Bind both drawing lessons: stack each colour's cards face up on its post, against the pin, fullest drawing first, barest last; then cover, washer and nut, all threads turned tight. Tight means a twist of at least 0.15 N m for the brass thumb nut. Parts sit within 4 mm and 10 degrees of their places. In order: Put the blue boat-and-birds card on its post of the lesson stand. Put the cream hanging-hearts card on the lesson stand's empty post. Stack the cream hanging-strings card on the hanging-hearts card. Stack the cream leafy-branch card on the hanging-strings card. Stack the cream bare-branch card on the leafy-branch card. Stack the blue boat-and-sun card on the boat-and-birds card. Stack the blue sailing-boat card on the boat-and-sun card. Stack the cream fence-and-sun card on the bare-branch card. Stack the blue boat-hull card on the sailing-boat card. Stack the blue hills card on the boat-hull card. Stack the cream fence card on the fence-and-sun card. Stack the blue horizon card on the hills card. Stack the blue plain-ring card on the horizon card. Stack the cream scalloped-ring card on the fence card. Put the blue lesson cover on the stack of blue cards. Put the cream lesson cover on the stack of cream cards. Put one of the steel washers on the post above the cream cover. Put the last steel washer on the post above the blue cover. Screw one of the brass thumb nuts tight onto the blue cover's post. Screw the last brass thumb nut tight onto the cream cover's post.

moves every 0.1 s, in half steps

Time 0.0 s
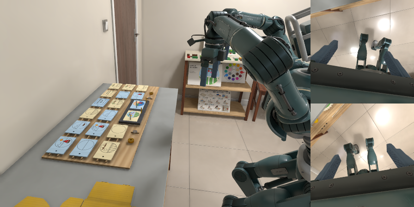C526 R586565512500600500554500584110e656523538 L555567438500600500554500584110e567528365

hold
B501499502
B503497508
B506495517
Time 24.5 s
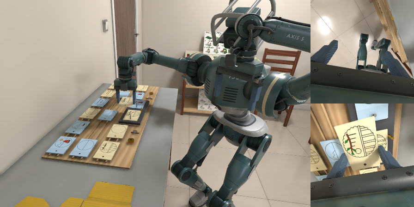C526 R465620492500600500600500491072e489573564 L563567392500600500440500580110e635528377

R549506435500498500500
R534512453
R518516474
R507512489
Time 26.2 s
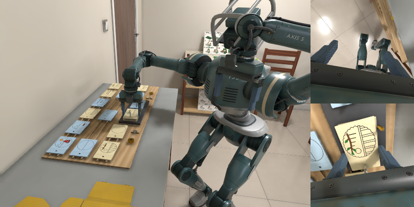C526 R471633483500600500600500491072e485575557 L563567392500600500440500580110e635528377

R502508499
hold
hold
hold
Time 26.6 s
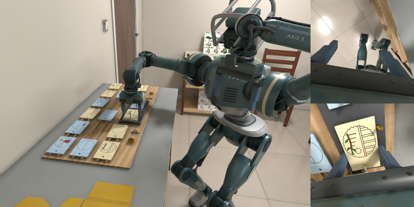C526 R472634483500600501599500488073e485575556 L563567392500600500440500580110e635528377

R500502500498500501511
hold
hold
hold
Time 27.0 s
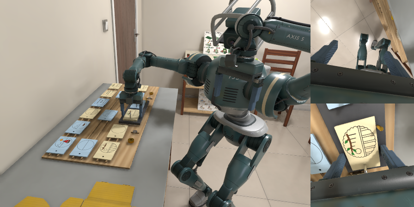C526 R472634483500600500599500488084e485575557 L563567392500600500440500580110e635528377

R500490500
R500472500
R495452515
R485440540
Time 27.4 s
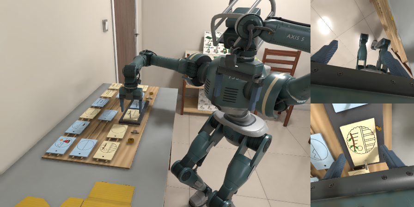C526 R471627485499600500599500488084e486574558 L563567391500600500440500580110e635528377

R475446565
R467466585
R462484595
R461494597500498500500
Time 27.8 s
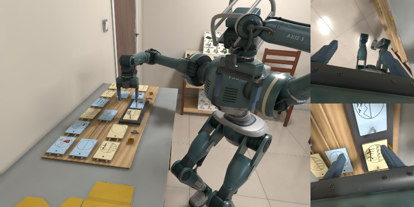C526 R464620504500600499599500488084e493575570 L563567392500600500440500580110e635528377

R459498598
R461502597
R461502597
R459500598500498500500
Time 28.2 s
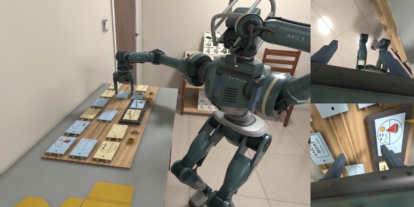C526 R455620525500600499599500489084e502578581 L563567392500600500440500580110e635528377

R459500598
R460502600
R461502597503498501500
R461502597
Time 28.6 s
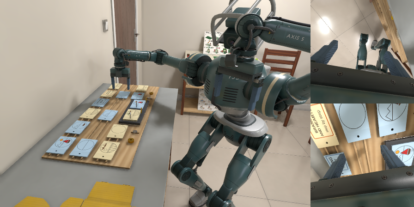C526 R447620547500600499600500490084e508579587 L563567392500600500440500580110e635528377

R460504600e512508510
R459504598e506508504
R459504598e500502500
R459506598501498502500e495498498
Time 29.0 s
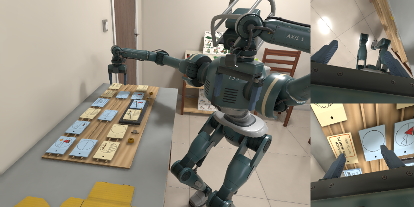C526 R439621569500600500600500490084e510580588 L563566392500600500440500580110e635529378

R459510598
R460512595
R461516591
R463524584
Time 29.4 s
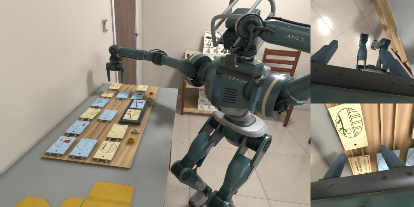C526 R431624589500600499600500491084e506579585 L563567392500600500440500580110e635529378

R470528564e469492469
R481530537e480494480
R490524514e492498490
R495512504e499500496
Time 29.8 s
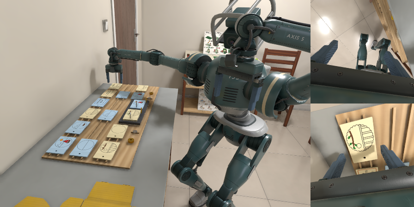C526 R428630597500600500600500491084e501578580 L563567392500600500440500580110e635528377

R498502501
hold
hold
R499518498
R501534497
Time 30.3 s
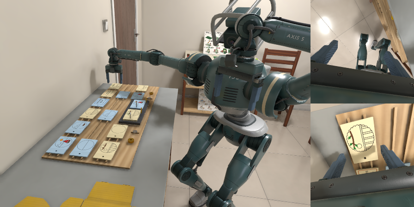C526 R428630597500600500600500491084e501578580 L563567392500600500440500580110e635528377

R501538497498502501500
R500530500
R500516500
hold
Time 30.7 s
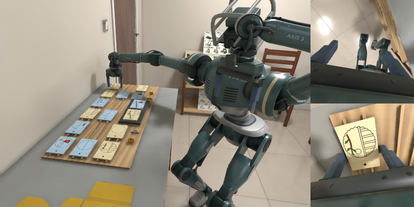C526 R428637597500600500600500490084e501579581 L563567392500600500440500580110e635528377

hold
hold
R500500500500500500460
R500500500500500500460
R500500500500500500460
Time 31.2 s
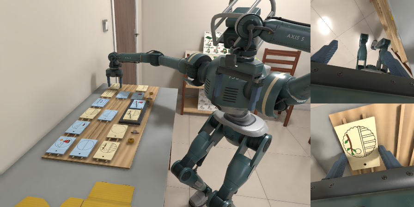C526 R428637596500600499600500490073e501579581 L563567392500600500440500580110e635528377

R500500500500500500460
R500500500500500500490
R500500500500500500490
R500490500500500500490
R500472500
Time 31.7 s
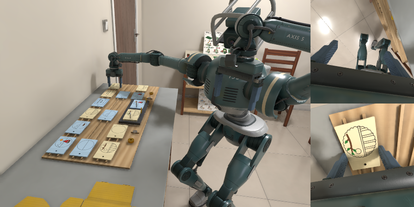C526 R428637596500600499600500490072e501579581 L563567392500600500440500580110e635528377

R505452485
R515440460
R528444437
R534458419
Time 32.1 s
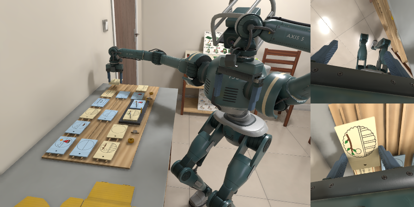C526 R431625589499600500600501490072e506578585 L563567392500600500440500580110e635528377

R536472408499498498500
R539480403
R541486402
R540490400499500498500
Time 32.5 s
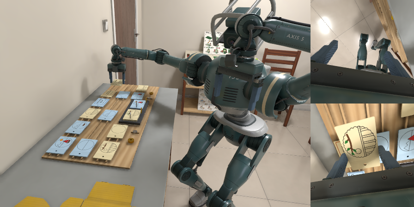C526 R439620568499600500600501491072e510579588 L563567392500600500440500580110e635528377

R540494400
R539496398
R540498400
R541500402
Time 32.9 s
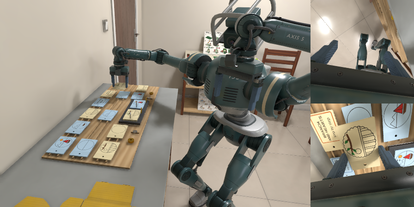C526 R447619547499600500600501491072e509578587 L563567392500600500440500580110e635528377

R540500400
R538500401
R538500401
R540500400499498498500
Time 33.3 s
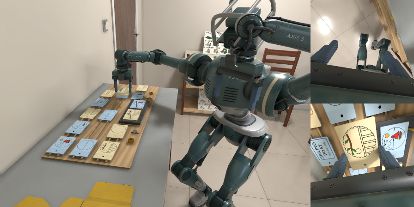C526 R455619525499600500600501491072e503578582 L563567392500600500440500580110e635528377

R539500403e461488459 Le500500500
R539500403
R537498403
R539504403
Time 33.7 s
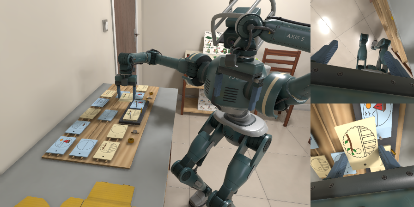C526 R462619507500600500600500492072e494576571 L563567392500600500440500580110e635528377

R538504405500500500500
R536508412
R528514430
R516520458
